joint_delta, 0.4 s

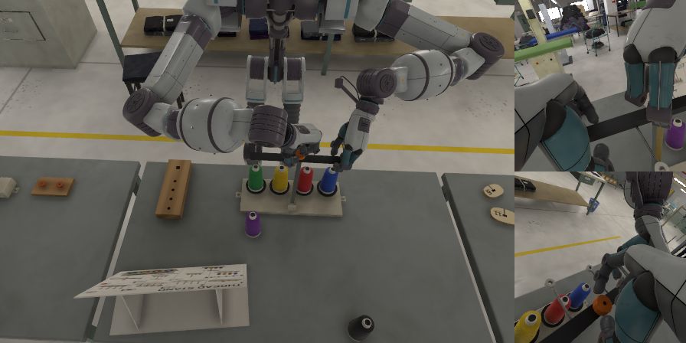R joints 88 26 -59 103 104 -86 -47, 575 73 1083, -4 5 -100, -50 86 7, 13, tips 12 34 133, 39 81 136, 8 56 87. L joints 71 71 -54 140 44 -64 78, 572 177 1062, 13 -35 -93, -99 -2 -13, 21, tips 24 -29 134, 25 -87 135, 9 -54 93. Torso joints 491. Base. Camera 1183 -31 1850, -58 -2 -81, -5 100 0

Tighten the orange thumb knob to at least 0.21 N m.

R500500500500500500500487t502512499i498488498m500500499 L500500500500500500500501t500500500i500500500m499500500 B500500500
